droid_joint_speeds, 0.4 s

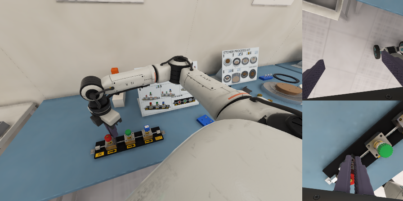R joints 87 28 -91 101 -92 89 -32, 440 -91 936, 0 0 -100, -97 -25 0, 8. L joints 11 129 -2 91 129 -99 0, 329 501 1210, 0 0 -100, 0 -100 0, 128. Torso joints 393. Base. Head -41 41. Camera 133 -55 1369, 56 -50 -66, -66 -75 0

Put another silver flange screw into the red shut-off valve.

[-0.06, 0.01, -0.03, 0.00, -0.07, -0.07, 0.00, 0.96, 0.00, 0.00, 0.00, 0.00, 0.00, 0.00, 0.00, 0.00, 0.000, 0.000, 0.000, 0.000, 0.00, 0.00]
